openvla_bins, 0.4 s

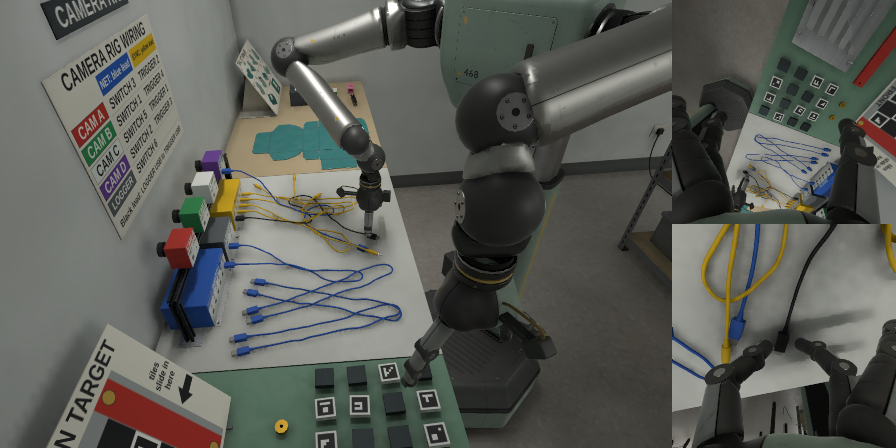R 100 9 1196, 4 78 63, 15 -62 77, 24, tips 0 -22 145, 23 103 129, 0 20 147, -23 102 129. L 160 165 514, 5 79 62, -91 28 -29, 126, tips 0 76 145, 23 -102 129, 0 -74 147, -23 -102 129. Base. Camera 791, -5 -78 -62

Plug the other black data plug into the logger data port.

127 140 137 126 129 126 49 128 128 128 128 128 128 128 128 128 128 128 128 128 128 128 128 128 128 255 128 128 128 128 128 128 128 128 128 128 128 128 128 128 128
